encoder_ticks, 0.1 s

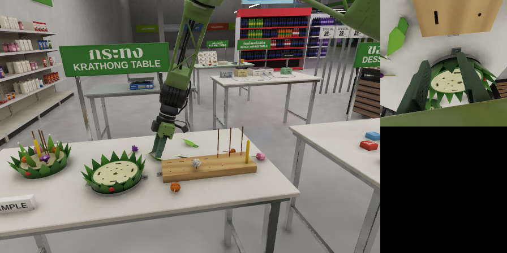R joints -1 56 100 54 22 71, 927 90 78, 17 30 -94, -86 51 0, 43. Torso joints 816. Base. Camera 327 597 490, 60 -71 -36, -77 -63 -3
2035,2682,3189,2662,2294,2859,43,816,0,0,2048

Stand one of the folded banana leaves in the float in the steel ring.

2045,2685,3154,2584,2366,2859,43,816,0,0,2048
